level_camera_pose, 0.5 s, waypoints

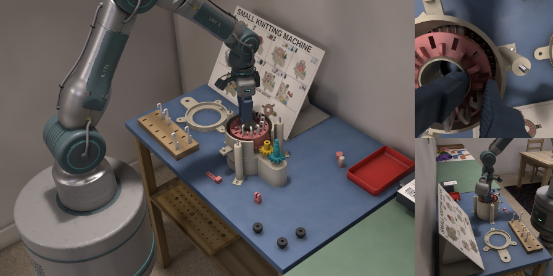R 31 1018 1348, 0 100 1, -13 -1 99, 20. Base. Camera 1160, -5 63 77, 100 8 0
R508754587500600501487499599020 B500500500

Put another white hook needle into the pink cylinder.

R503742590500600501496499600023
